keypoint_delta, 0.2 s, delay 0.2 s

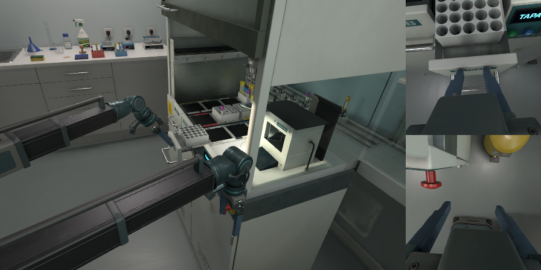R 106 645 536, 0 100 0, 38 0 -93, 80. L -126 605 926, 52 83 21, 38 0 -92, 34. Camera 1525, 2 52 85, 100 -4 0

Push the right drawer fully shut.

R500500500500500500500501500 L569500528499499505502499496
